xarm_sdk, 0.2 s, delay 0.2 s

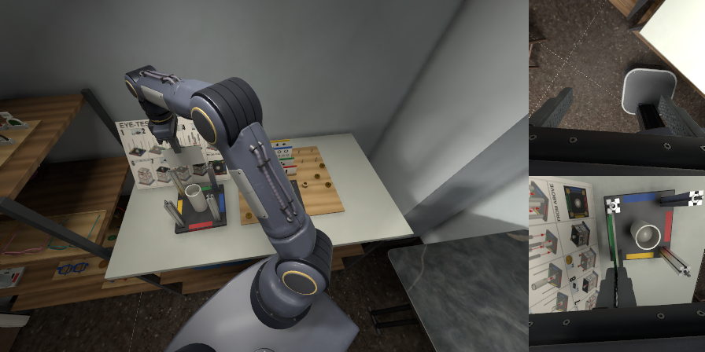R 582 -159 1130, 1 0 -100, -85 52 -1, 2. L 424 332 1173, 0 0 -100, 0 -100 0, 110. Base. Head -42 52. Camera 29 -49 1601, 45 -41 -79, -67 -74 0
right.set_servo_cartesian([582.3, -158.8, 1130.2, -179.6, 0.0, -121.3])
right.set_gripper_position(15)
left.set_servo_cartesian([423.6, 331.7, 1173.1, 179.9, 0.1, 0.0])
left.set_gripper_position(850)
base.move(0.0, 0.0, 0.0)
head.move(-42.2, 52.0)

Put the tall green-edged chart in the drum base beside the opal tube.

right.set_servo_cartesian([582.0, -159.1, 1117.0, -179.5, 0.2, -121.2])
right.set_gripper_position(0)
left.set_servo_cartesian([423.4, 331.6, 1173.3, 180.0, 0.1, 0.0])
